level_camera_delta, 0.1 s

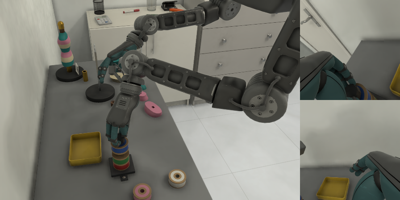R -108 494 817, 4 77 -64, -100 0 -7, 96, tips 15 -12 123, 23 106 124, 6 106 125, -10 40 66. L -93 568 607, -2 100 1, 37 0 93, 23, tips 16 -28 124, 23 -66 125, 5 -67 125, -10 -44 56. Base. Camera 702, 0 58 81, 100 0 0

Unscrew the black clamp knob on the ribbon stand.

R501500498500500500500t500500500i500500500m500500500r500500500 L503500499499478498485t501462482i497522492m500520491r500500500 B500500500
